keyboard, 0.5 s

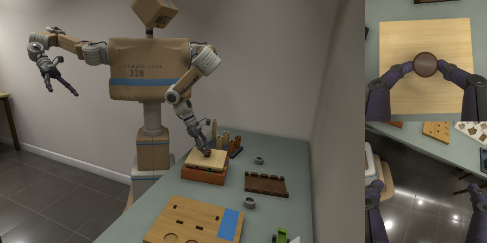R -514 214 991, 62 67 -41, -25 -32 -91, 126, tips 0 -74 146, 0 74 147. L 117 486 975, 48 87 -14, -29 0 -96, 30, tips 0 23 145, 0 -24 146. Base. Camera 596, 0 33 94, 100 -1 0

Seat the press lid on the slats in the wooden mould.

L> d1 f6 w1 e1 x15
